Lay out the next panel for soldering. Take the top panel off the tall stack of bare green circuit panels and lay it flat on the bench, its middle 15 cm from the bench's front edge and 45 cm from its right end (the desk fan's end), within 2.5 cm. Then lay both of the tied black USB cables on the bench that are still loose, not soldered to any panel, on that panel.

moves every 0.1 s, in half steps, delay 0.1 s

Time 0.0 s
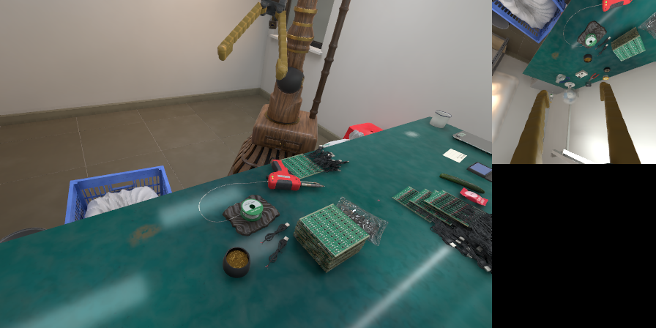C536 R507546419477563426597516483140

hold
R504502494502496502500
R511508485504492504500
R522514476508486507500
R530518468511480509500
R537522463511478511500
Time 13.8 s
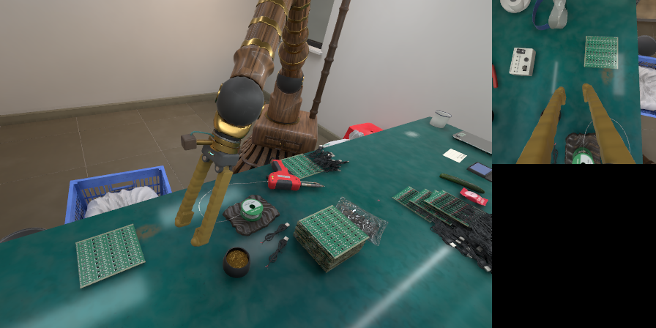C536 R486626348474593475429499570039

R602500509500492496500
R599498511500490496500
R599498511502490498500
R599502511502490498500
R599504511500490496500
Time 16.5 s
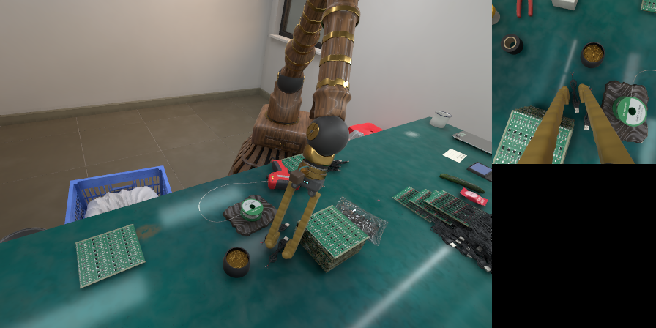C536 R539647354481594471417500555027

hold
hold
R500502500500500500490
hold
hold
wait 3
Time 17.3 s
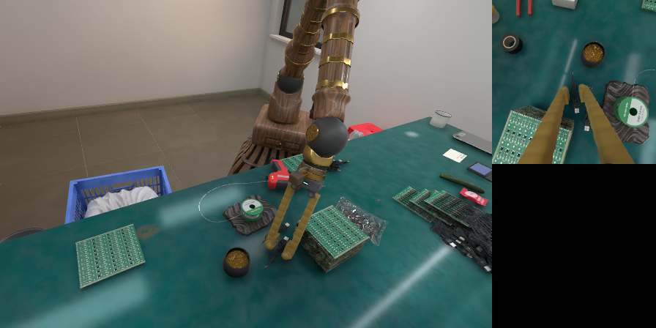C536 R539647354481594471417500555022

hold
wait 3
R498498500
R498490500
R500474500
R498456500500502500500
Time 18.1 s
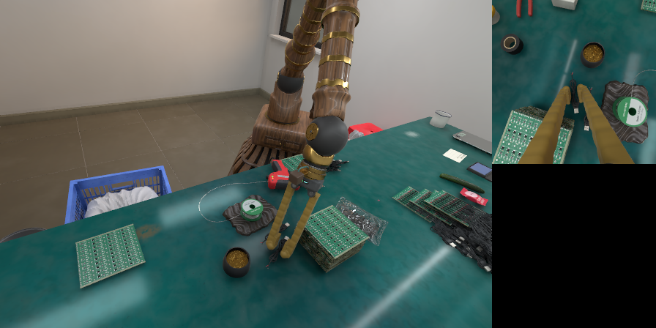C536 R539644354481594471417500555019

R490436499500506500500
R474426500500508500500
R444440500502512500500
R416462498502512500500
R402484497500512500500
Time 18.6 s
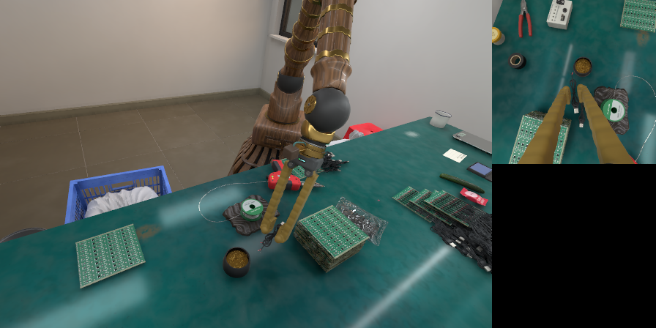C536 R527629353479594473421500562019

R398496497500512502500
R398502497500510502500
R398502499500510502500
R398500497498510502500
R398502497498510504500
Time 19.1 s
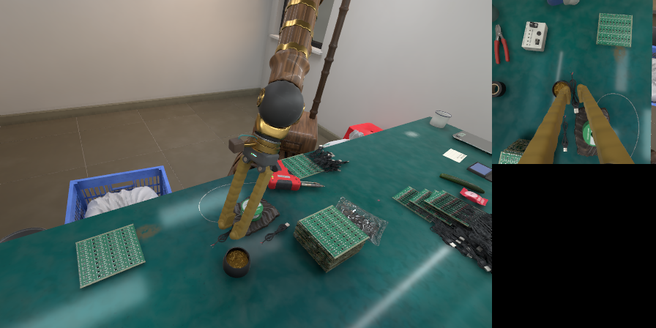C536 R502629353477594475427500569019

R398502499500510504500
R398502497500512502500
R398502497500512502500
R398502497498510504500
R398502499498510504500
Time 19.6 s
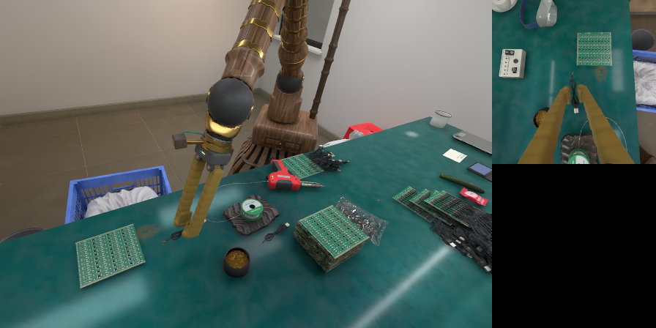C536 R473629352474594478435500576019

R398500499500510504500
R398500497500510504500
R396504496498510504500
R398504497498512502500
R402512497498512502500
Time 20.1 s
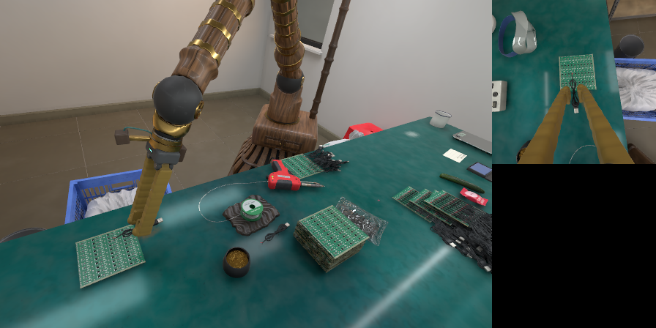C536 R442630351471594480443500582019

R412530498498508504500
R430546499498504504500
R454548501
R480540499500502502500
R494532500
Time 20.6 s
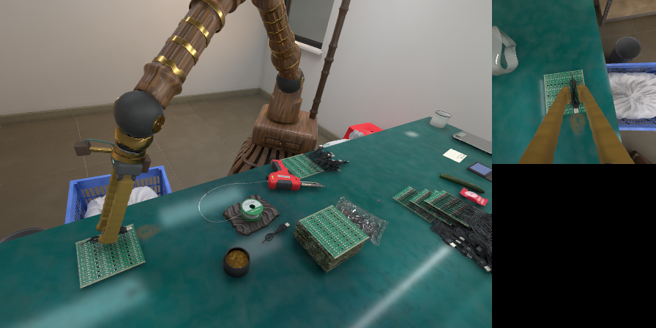C536 R426641350469593481447500585019

R498524500
R500512500
R502502500500500502512
hold
hold
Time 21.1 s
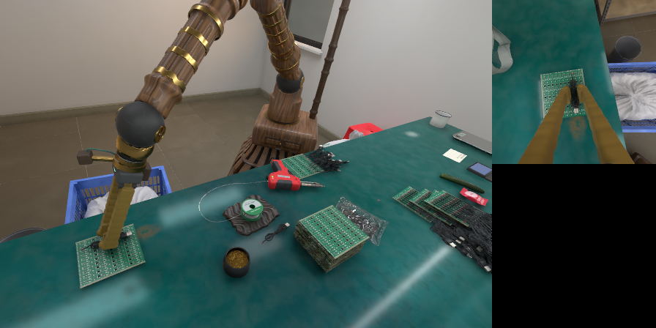C536 R426644350468593481447499585020

R500500500
hold
hold
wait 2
R500474500
R504448500500500500496
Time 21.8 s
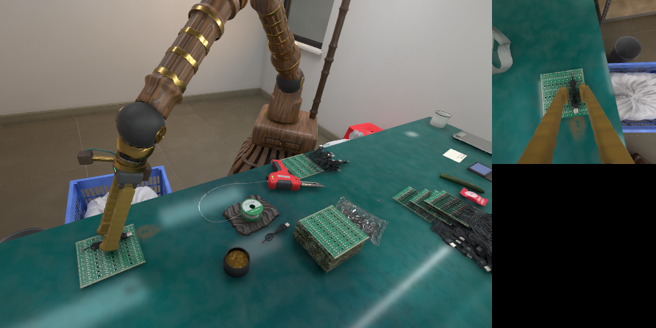C536 R426644350468593481447500585031

R522428504500500498500
R545426509502500496500
R573442513502500496500
R595472517502500496500
R603490518502502496500
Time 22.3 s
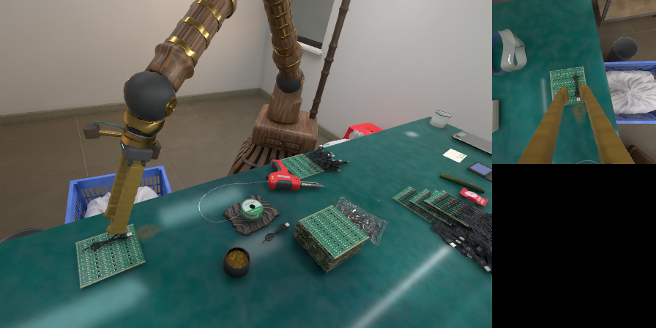C536 R438628353470593481447500585027

R605496518504502494500
R605500520
R607500518502500496500
R607500518502500494500
R605498520
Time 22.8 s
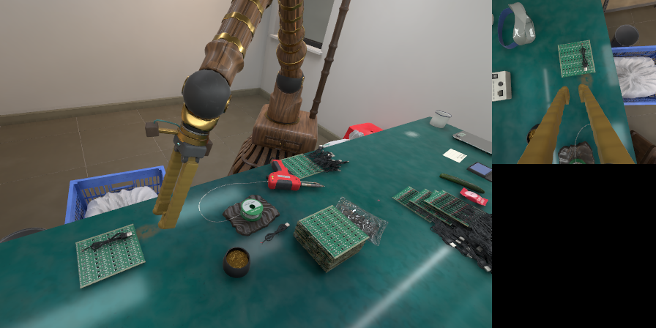C536 R468627358472594483448500585027

R605500520504500494500
R607498518
R605500518502500494500
R605500518502500494500
R607498518502500494500
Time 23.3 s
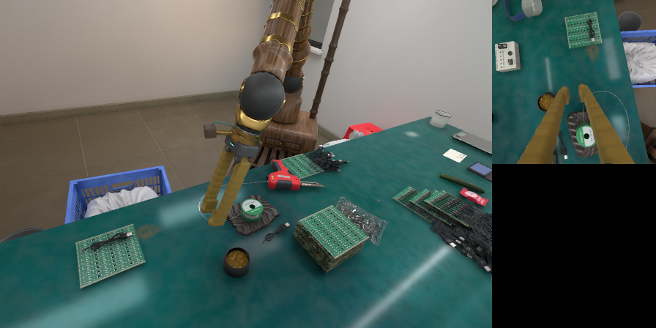C536 R494627362474595484448500585027

R607500520504502494500
R605504520
R603506518502500494500
R599514517
R591522515502500494500
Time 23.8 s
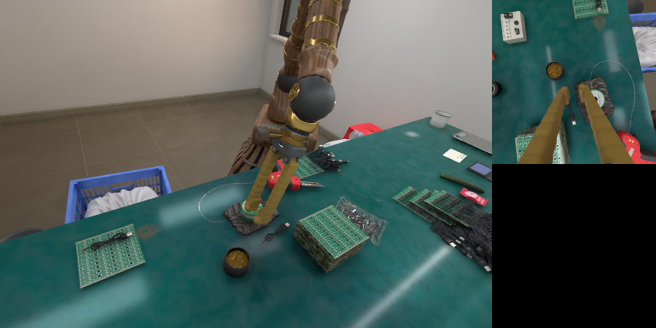C536 R526628368477596486449500586027

R565524511
R540520507
R520512503
R508506503
R502502500
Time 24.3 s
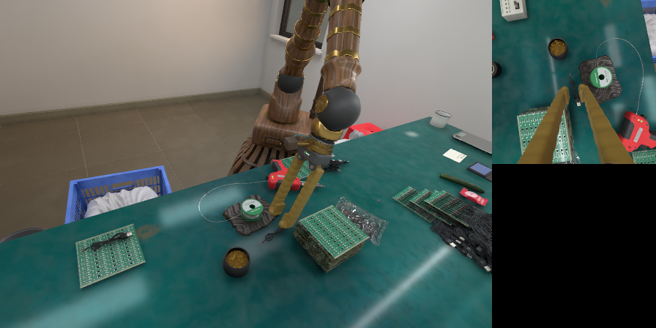C536 R539633370478597487449500586027

hold
R500498500
hold
hold
hold
R498506498500492500500
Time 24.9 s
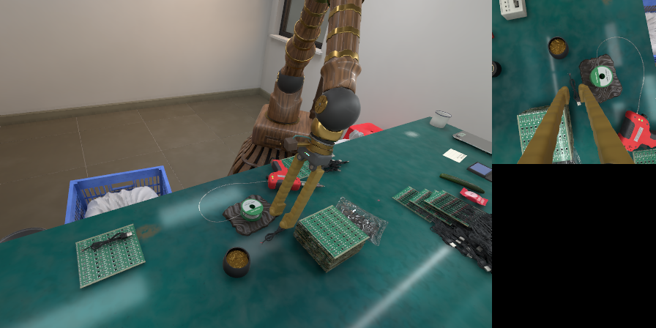C536 R540633370479597487449500586027

R498514498500484500500
R498522496500478500500
R498526496500474500500
R498536498500482500500
R498542498
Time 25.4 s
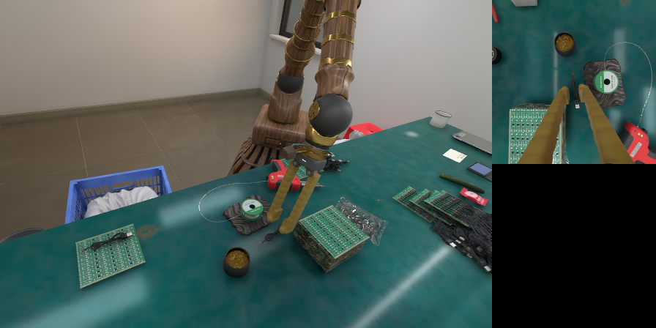C536 R539640369482597484434500575027

R498538498
R500526500
R502512498
R504504494
R507500492
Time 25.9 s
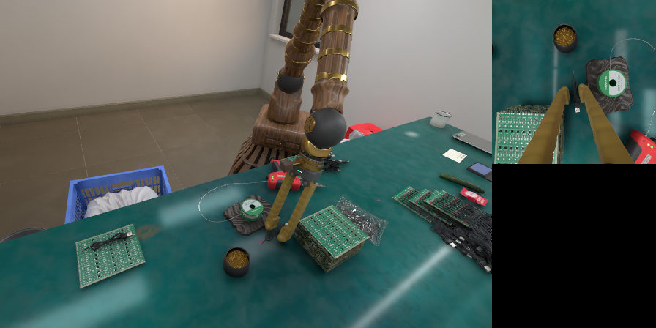C536 R539646368482597484434500575027

R509502493
R504504496
R500506500
R498508502
R500508502
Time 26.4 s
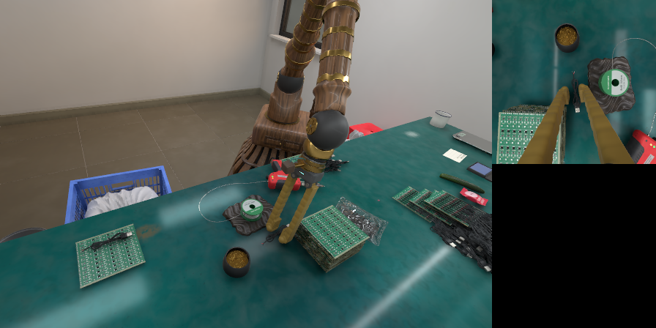C536 R540647368481597484434500575027

hold
hold
R500504502500500500490
hold
hold
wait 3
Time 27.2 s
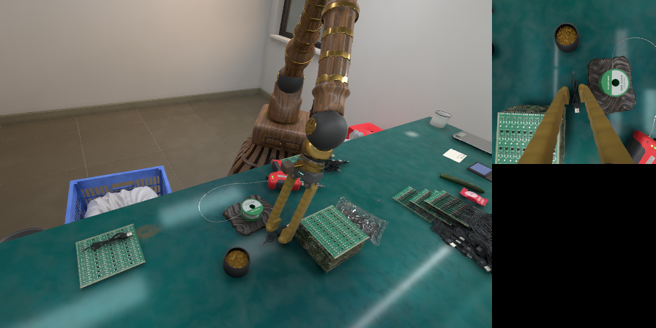C536 R540647368482597484434500575026

R500504500500500500497
hold
R500504500500500500497
hold
hold
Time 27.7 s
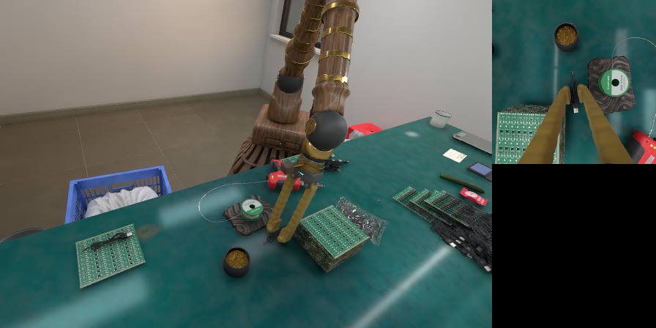C536 R540647368482597484434500575020

hold
hold
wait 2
R500498500
R500490500
R500472500
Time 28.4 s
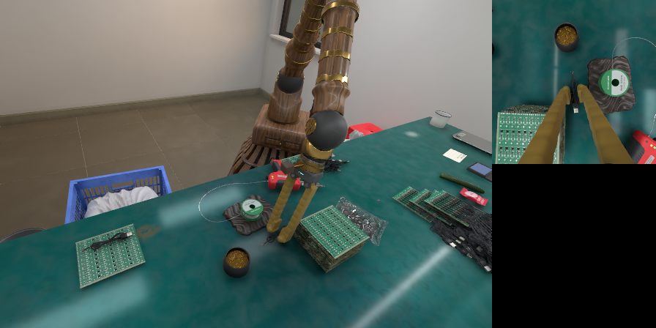C536 R540646368482597484434500575020

R498452500500502500500
R484430495500504500500
R467420492500504500500
R437442483500504500500
R410468473500504502500
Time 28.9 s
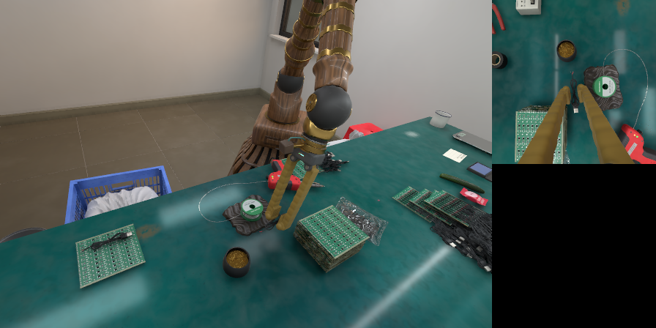C536 R532630365481597484436501577020

R400492471500506502500
R398498470
R396502470500504502500
R396502470500504504500
R396502470498504504500
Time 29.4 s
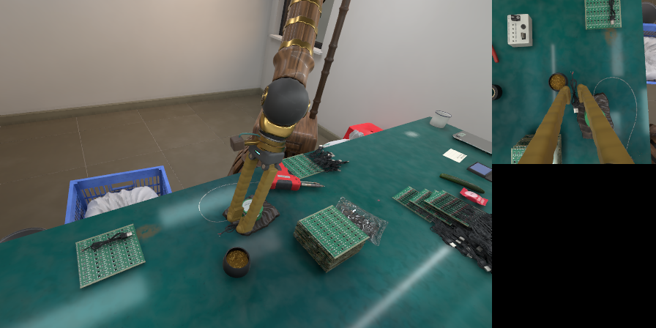C536 R507629358481597485439500579020

R396504470498504502500
R396502468498504502500
R398502468498506504500
R398502470
R396502470498504504500
